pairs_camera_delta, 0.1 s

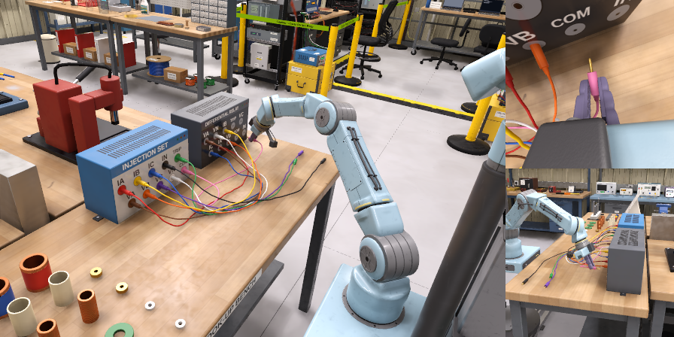R -2 -121 1522, -38 52 76, 63 -46 63, 11. Camera 1596, 6 -87 -50

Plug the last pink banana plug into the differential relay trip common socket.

position x=-19 y=+3 z=+15 rotation rx=+0.7 ry=-6.1 rz=-3.8 grip=-11
